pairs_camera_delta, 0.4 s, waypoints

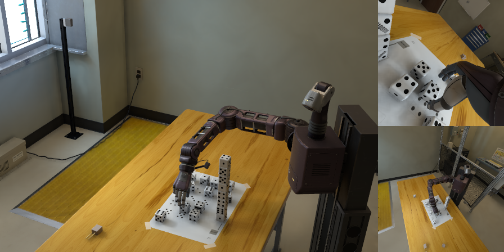R -18 304 1988, -2 88 47, -33 44 -84, 57, tips 12 4 105, 20 74 105, 6 74 105, -8 34 55, -18 33 50. Base. Camera 1261, 2 -88 -47

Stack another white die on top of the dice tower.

position x=+0 y=+20 z=+10 rotation rx=+0.0 ry=+0.1 rz=+0.0 grip=-10 thumb thumb_x=+0 thumb_y=+4 thumb_z=+0 index index_x=+0 index_y=-6 index_z=+0 middle middle_x=+0 middle_y=-5 middle_z=+0 ring ring_x=+0 ring_y=+0 ring_z=+0 little little_x=+0 little_y=+0 little_z=-1 | base forward=+0 left=+0 turn_left=+0.0
